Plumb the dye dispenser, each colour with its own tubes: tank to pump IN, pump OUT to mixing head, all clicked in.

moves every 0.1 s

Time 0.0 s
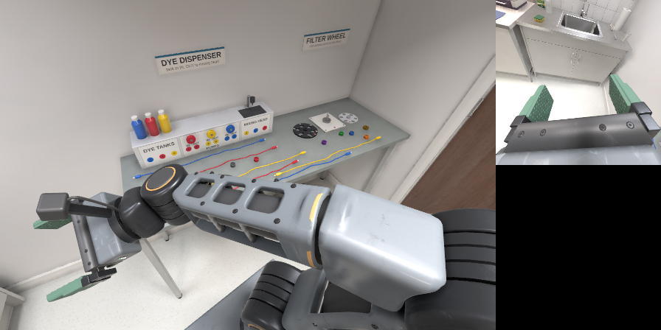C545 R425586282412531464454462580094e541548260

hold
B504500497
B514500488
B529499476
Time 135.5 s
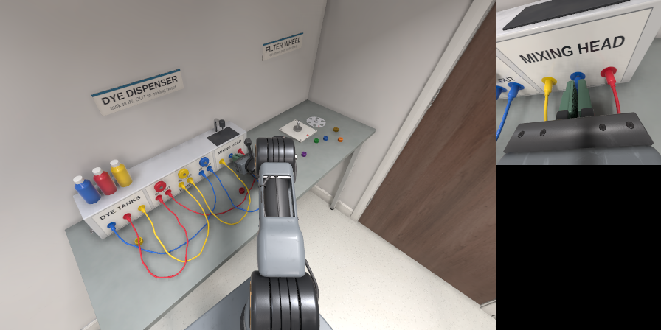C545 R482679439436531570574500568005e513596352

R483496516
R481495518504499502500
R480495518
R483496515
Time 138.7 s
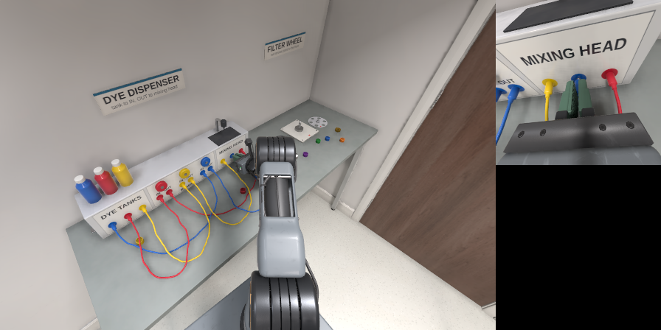C545 R483678438436530571574500567006e514595350

R508501491
R509501490499500500500
R510501490
hold
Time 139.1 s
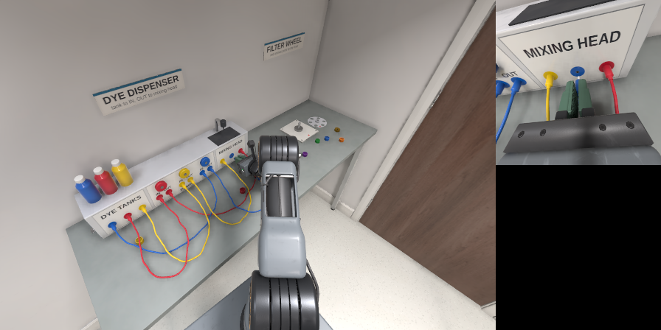C545 R485679435436531571574500567006e515594350

hold
R498499500
hold
R498500500499499499500
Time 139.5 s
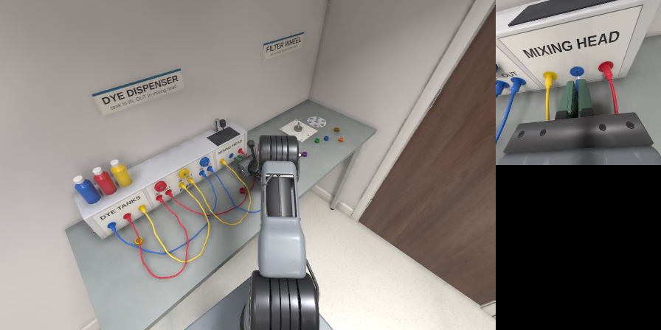C545 R485679435436531570574500567006e515594350

R496499501497497497500
R493498502495496495500
R493498503496497496500
R495499504
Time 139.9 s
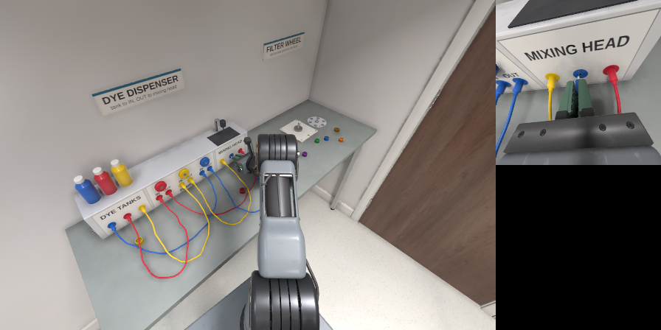C545 R483678436435538566571500570006e514593350

R496500504
R497500504
R496499504
R495499505
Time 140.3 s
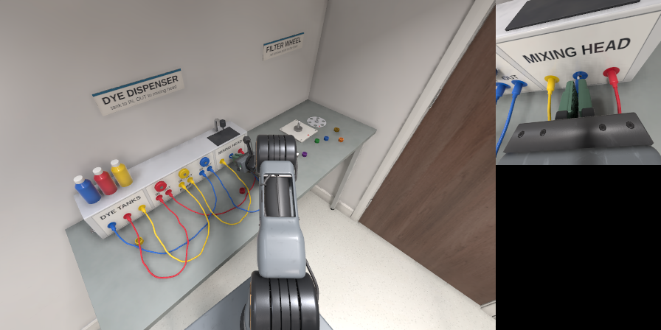C545 R482678437435539566571500570006e514593350

R494499505
hold
hold
R498500502
R501500499
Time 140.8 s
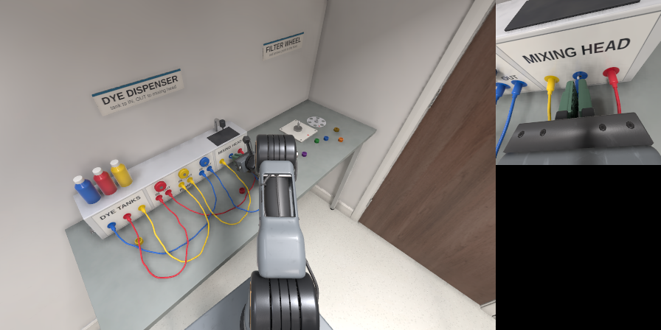C545 R482678437435539566571500570006e514593350

R503500497
R505500497500500500500
R506500498
hold
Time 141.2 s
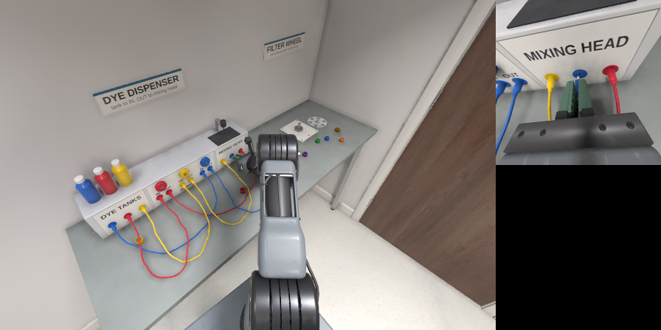C545 R484678436435538566571500570006e515593350

hold
hold
R499500501499502500500
R499500502499504499500
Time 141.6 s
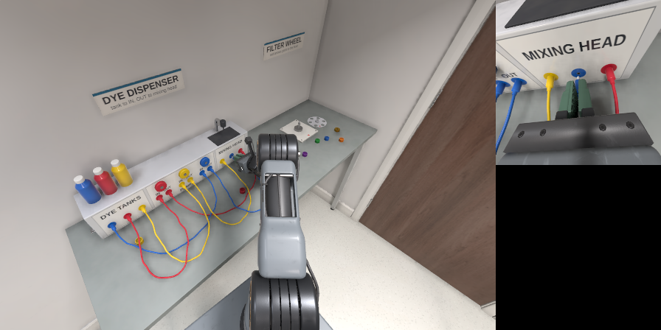C545 R484678436436539567573501569006e515592350

R498500502
R498499502
hold
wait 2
R499500500
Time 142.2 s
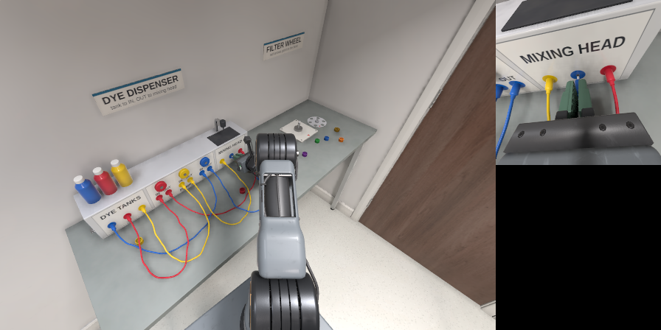C545 R483678437438539568574500568006e514592349

R498500501
R498500502
R498500503
R497500503
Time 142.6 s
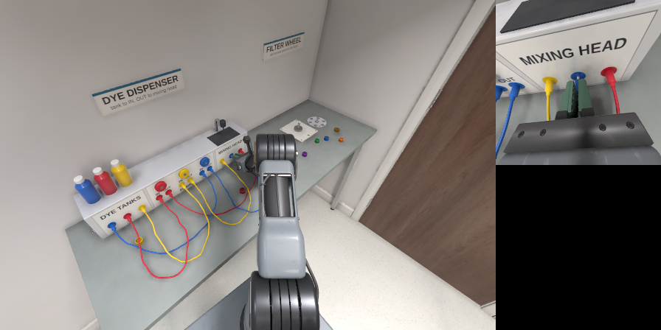C545 R483678438438540568574500568006e513592350

R495499505
R493499507501500501500
R490498510
R488498511502499501500
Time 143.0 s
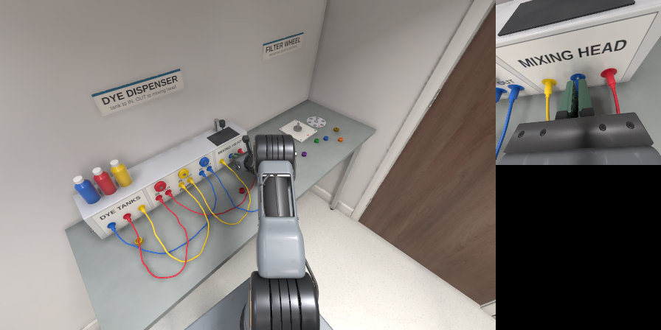C545 R481678439438540567574500568006e512593350

R486498512503499501500
R484498514
R483497515
R483497515503499502500
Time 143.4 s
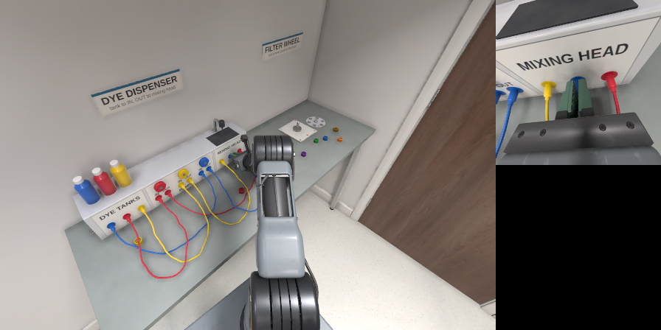C545 R480678440438540567574500568006e511594351

R486498511
R491499507502500502500
R496500502501500501500
R498501499500499500500
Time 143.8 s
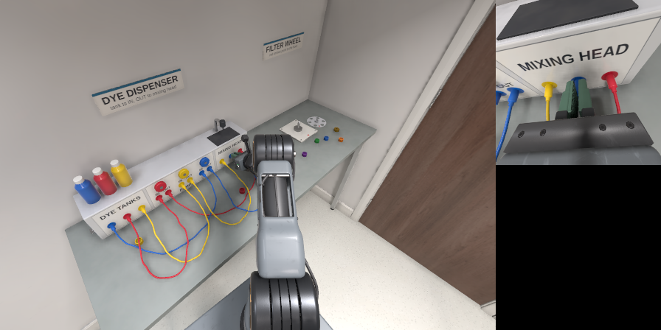C545 R481678439438540568574500567006e512593350

R499501498500499500500
R499502498
R500502498
hold
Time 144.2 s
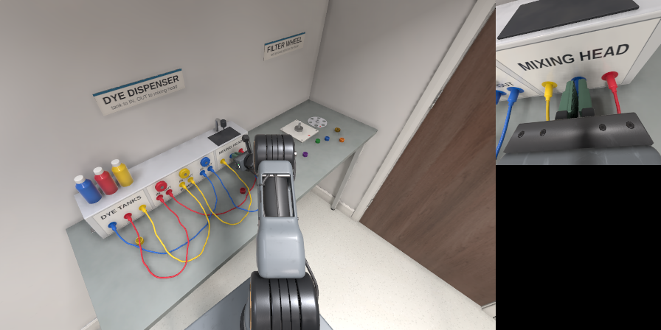C545 R482678439438540568574500567006e513593350

R500501498
R500501498499500500518
R500501499
R500501500
hold
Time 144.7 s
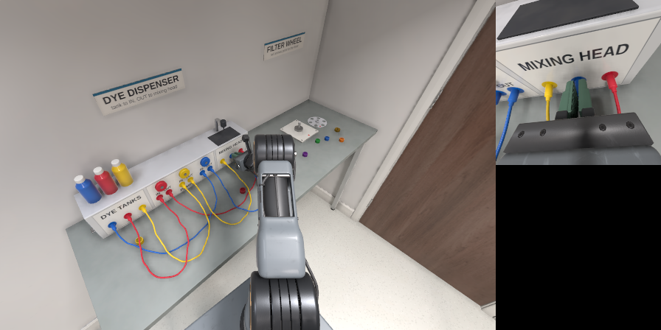C545 R482678439438540568574500567006e513593350

R500501500
R499501500
R498500499
hold
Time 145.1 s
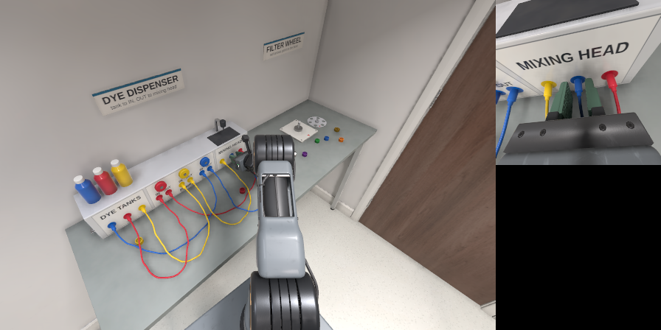C545 R481678439438540568574500567024e512593350

hold
hold
R512493490500498500500
R525486481500496500500
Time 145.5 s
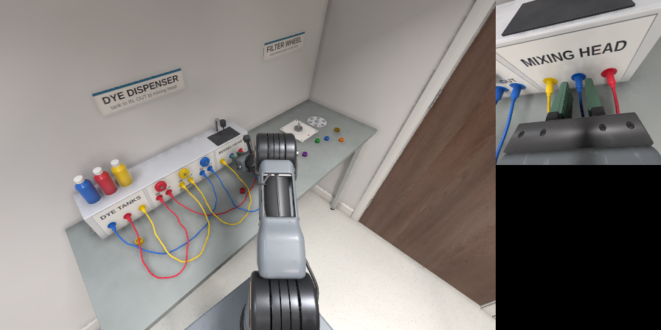C545 R485676436437540567573500568024e514592349

R543483479499491500500
R554486483498485500518
R561490489498481497500
R564495493497480493500
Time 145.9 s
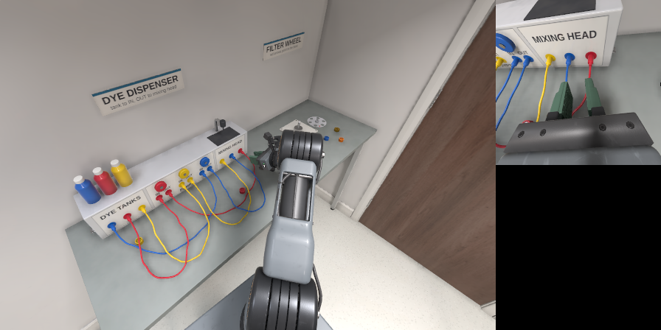C545 R506671430426543551557500582024e527588346

R565503495496480489500
R563511496494481486500
R552517496493484485500
R537519497493488487500
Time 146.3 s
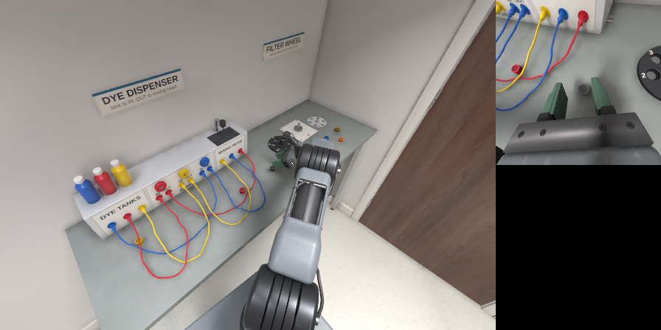C545 R528675429424558530536499593042e540600347

R519513498496493492500
R507505500
R500500500
hold
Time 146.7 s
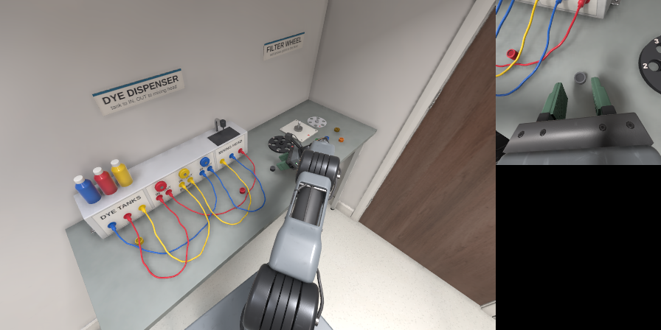C545 R533678428427564523530500595042e542605347

hold
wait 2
R499499501
hold
R499500500
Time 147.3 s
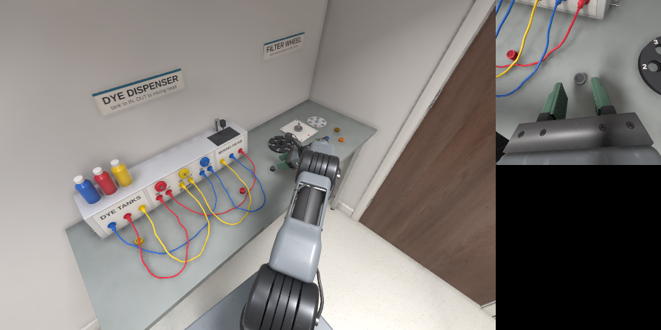C545 R533678429427564523530500595042e541605347

hold
hold
R486508505
R474516509
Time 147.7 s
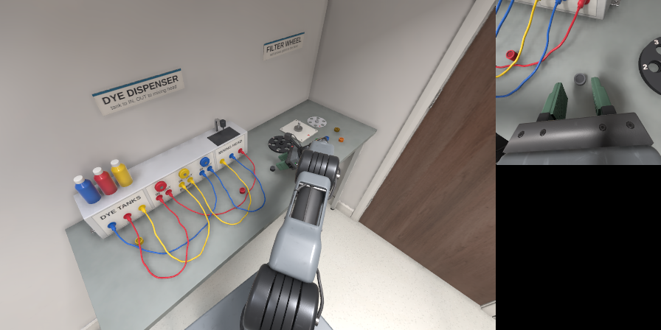C545 R531679429427564523531500595042e540606348

R474521509
R484519506
R493512503
hold
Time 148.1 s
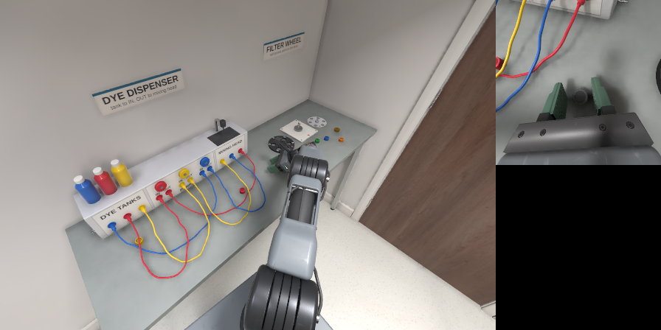C545 R523686432427564523530500595042e537612350

hold
R500499499500500500479
hold
R500500500
